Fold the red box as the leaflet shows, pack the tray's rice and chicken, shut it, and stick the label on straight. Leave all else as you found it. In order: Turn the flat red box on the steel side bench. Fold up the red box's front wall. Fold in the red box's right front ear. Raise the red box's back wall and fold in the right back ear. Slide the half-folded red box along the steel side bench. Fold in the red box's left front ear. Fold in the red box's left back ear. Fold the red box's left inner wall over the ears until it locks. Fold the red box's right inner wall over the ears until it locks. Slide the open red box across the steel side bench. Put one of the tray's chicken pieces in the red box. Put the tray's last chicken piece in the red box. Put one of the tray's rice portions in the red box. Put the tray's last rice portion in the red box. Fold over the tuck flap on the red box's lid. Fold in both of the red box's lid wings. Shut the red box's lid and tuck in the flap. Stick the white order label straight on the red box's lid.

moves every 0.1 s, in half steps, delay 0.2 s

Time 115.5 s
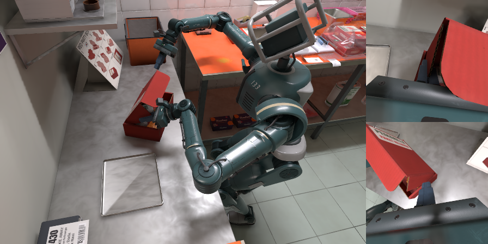C546 R473644489460579454423498564000e561612555 L462665420411542515514494599002e526646338

R461496402513462494500e421486390 L500498500
R466504401514466496500 L500498500498498504523
R479516420510474497500
R490528445506484499500
R499534472504492500500 L500502502500500500500
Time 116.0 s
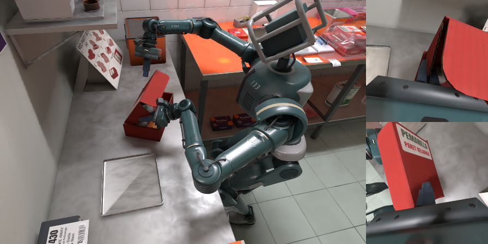C546 R463643466486587453404500528000e538610527 L462665420410541514513495599008e526646338

R503534490
R504526498
L502500500
L518498496
L537496490
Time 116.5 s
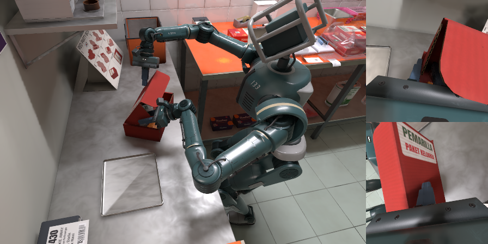C546 R463649460490588454403500522000e534613521 L462665420410541514513495599026e526646338

L560494481e515496476
R500504502 L576492481500504498495e519486470
R506508501 L580488493495522493500e529474454
R514514500 L577488507490542487494e540468447
R518518498 L576488517486554482500e546464442
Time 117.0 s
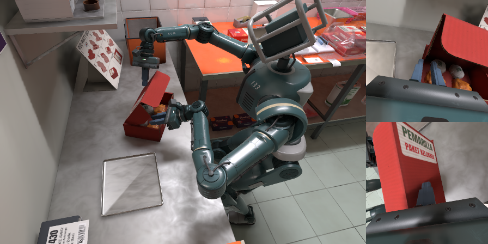C546 R463650460490588454403500522000e534613521 L477663417411542517516495599020e529645333

R518520498 L573488526486558480485e541464455
R518522498 L561486541488552481500e516466480
R518524498 L543486559490540485500e480472516
R516524500 L520488582493528489500e444478559
R512522501 L501488597493518491500e427484583
